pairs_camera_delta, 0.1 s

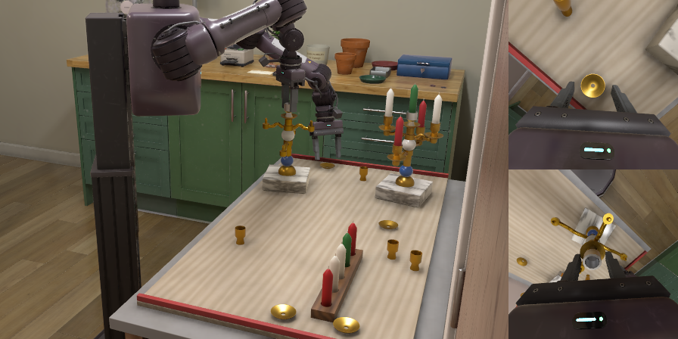R 110 -199 1863, -1 94 34, -38 -32 87, 46. L 260 -50 2099, 8 99 9, -95 10 -29, 70. Base. Camera 729, 1 -94 -34

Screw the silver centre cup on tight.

R: position x=+0 y=+1 z=-1 rotation rx=+0.0 ry=-1.4 rz=-0.5 | L: position x=+0 y=+0 z=-1 rotation rx=+0.1 ry=+0.0 rz=+0.1 | base forward=+0 left=+0 turn_left=+0.0
